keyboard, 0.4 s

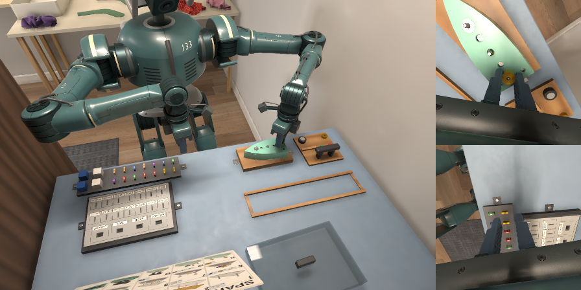R -113 592 527, -1 100 0, 35 1 -94, 23. L 222 670 617, 0 100 0, 59 0 81, 20. Base. Camera 743, 0 74 67, 100 0 0

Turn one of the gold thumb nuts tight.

L> a1 z15
